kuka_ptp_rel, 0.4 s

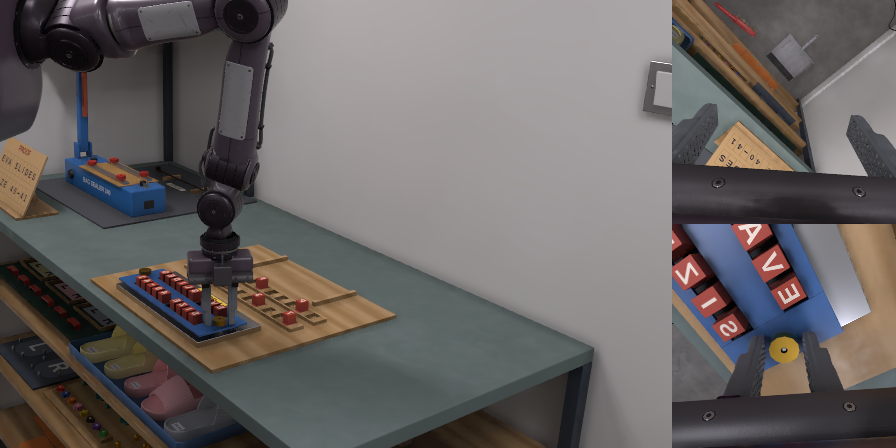R joints 35 109 -110 122 -17 -15 -114, 109 -451 48, 1 0 -100, 36 -93 0, 31. L joints -28 130 31 111 -72 30 136, 443 319 364, 0 0 -100, 0 100 0, 110. Torso joints 884. Base. Camera -1256 -801 683, 95 10 -31, 13 -99 5

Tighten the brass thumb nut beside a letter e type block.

R: PTP_REL {A1 0.00, A2 -0.01, A3 0.00, A4 -0.02, A5 0.02, A6 0.04, A7 -0.54}
R: GRIP(0.0)
